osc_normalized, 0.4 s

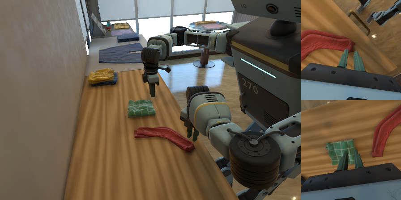R 463 -310 940, -1 0 -100, 1 100 0, 18. L 363 -17 877, 1 -1 -100, -46 89 -1, 18. Base. Camera 652 506 1445, -18 -82 -55, -97 24 -4

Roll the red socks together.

[-0.116, 0.331, -0.019, 0.001, -0.001, 0.144, 0.17, 0.001, 0.234, 0.136, -0.001, -0.001, -0.065, 0.66, 0.000, 0.000, 0.000]
